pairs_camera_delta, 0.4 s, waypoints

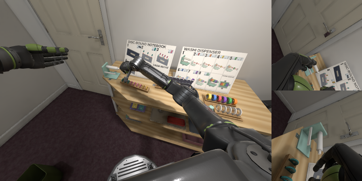R -68 -133 705, 11 25 96, -86 -47 22, 5, tips 15 32 125, 15 61 125, 6 44 75, -10 40 66, -21 39 59. L -287 -158 362, 78 -29 55, 62 28 -73, 96, tips 15 12 123, 21 -106 124, 4 -106 125, -13 -107 122, -28 -104 102. Base. Camera 545, 0 -69 -73

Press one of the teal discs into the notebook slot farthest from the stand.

R: position x=+2 y=+18 z=+22 rotation rx=+0.0 ry=-0.3 rz=-0.4 grip=+1 thumb thumb_x=+0 thumb_y=+0 thumb_z=+0 index index_x=+0 index_y=+1 index_z=+0 middle middle_x=+0 middle_y=+0 middle_z=+0 ring ring_x=-1 ring_y=+0 ring_z=+0 little little_x=+0 little_y=+0 little_z=+0 | L: rotation rx=+0.1 ry=+0.0 rz=+0.0 | base forward=+0 left=+0 turn_left=+0.0
